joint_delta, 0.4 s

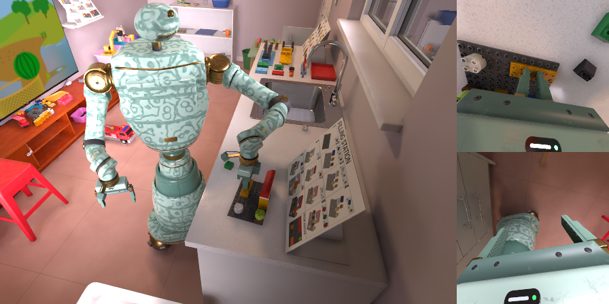R joints 10 20 -15 117 141 149 143, 359 -242 335, 0 0 -100, 0 -100 0, 110. L joints 69 49 -67 100 110 -115 -36, 482 268 459, 1 0 -100, -86 51 -1, 14. Torso joints 348. Base. Camera 1136 41 1196, -75 17 -64, 22 98 1

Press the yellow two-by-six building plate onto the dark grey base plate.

R499504500507500504500500 L534526493537547473537504 T499 B500500500
